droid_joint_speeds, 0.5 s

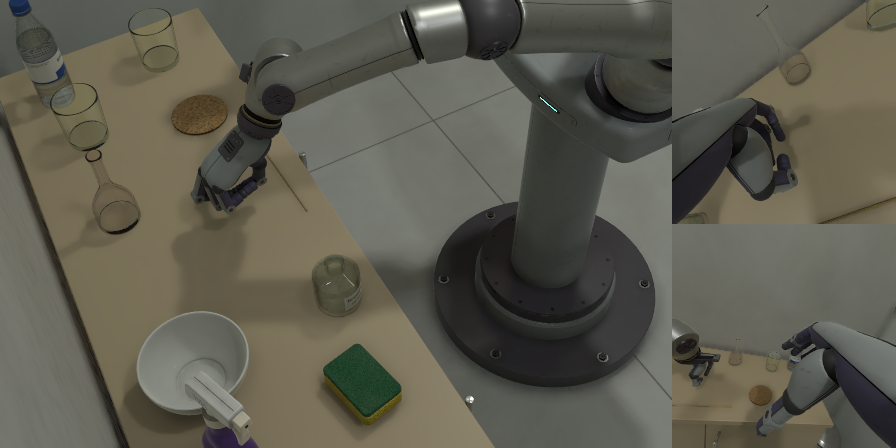R joints -14 -6 119 103 -19 -91, 463 -185 1104, 47 29 -84, 87 -30 38, 106, tips 16 -12 136, 28 115 137, 6 116 138, -18 116 134. L joints -11 65 47 142 -45 -146, 711 53 827, -9 -2 -100, -99 -12 9, 3, tips 17 -33 112, 25 -69 114, 5 -36 99, -11 -31 88. Camera 906 966 1855, -23 -59 -77, -89 44 -7

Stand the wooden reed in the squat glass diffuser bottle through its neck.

[0.00, 0.00, 0.00, 0.00, 0.00, 0.00, 0.00, 0.000, 0.000, 0.000, 0.000, 0.000, 0.000, 0.000, 0.000, 0.000, 0.000, 0.000, 0.000, -0.06, -0.25, 0.61, -0.30, 0.21, 0.45, 0.97, 0.000, 0.000, 0.000, 0.000, 0.000, 0.000, 0.000, 0.000, 0.000, 0.000, 0.000, 0.000]
